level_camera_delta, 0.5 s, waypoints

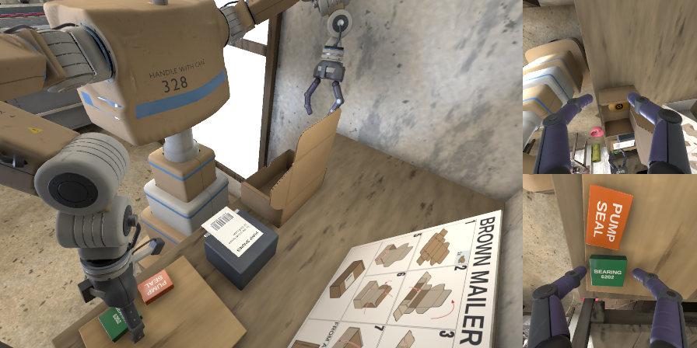R -216 490 163, -12 98 -13, 77 1 -64, 69, tips 0 -43 146, 0 42 146. L 205 341 703, -6 96 -26, 74 -14 -66, 52, tips 0 35 146, 0 -34 147. Base. Camera 1357, 4 65 76, 100 -7 0

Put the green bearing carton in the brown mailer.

R500500500500500500482t500512500i500488500 L500500500500500500501t500500499i500500500 B500500500
